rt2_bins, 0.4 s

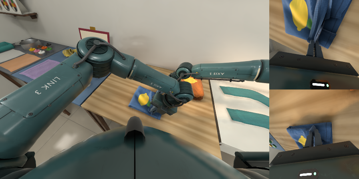R 471 -155 845, 15 33 -93, -38 -85 -37, 6. L 342 -101 847, 14 34 -93, -37 -85 -37, 4. Base. Head 0 49. Camera 107 0 1288, 66 0 -75, 0 -100 0

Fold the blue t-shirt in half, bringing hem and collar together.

0 127 126 128 128 128 128 222 127 126 128 128 128 128 211 128 128 128 128 128
